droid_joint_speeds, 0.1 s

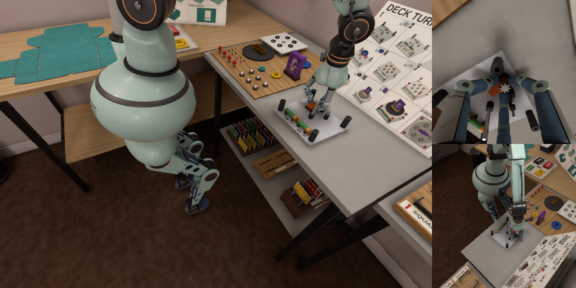R joints 34 37 102 13 33 15, 411 -281 830, 5 2 -100, 50 -86 1, 21, tips 0 -19 146, 14 9 145, -17 10 146. Torso joints 263. Base. Camera -155 -623 1278, 30 57 -77, 89 -45 2

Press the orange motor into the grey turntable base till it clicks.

[-0.06, -0.02, -0.03, -0.24, 0.06, 0.30, 0.82, 0.000, 0.000, 0.000, 0.000, 0.000, 0.000, 0.000, 0.000, 0.000, 0.000, 0.000, 0.000, 0.00]
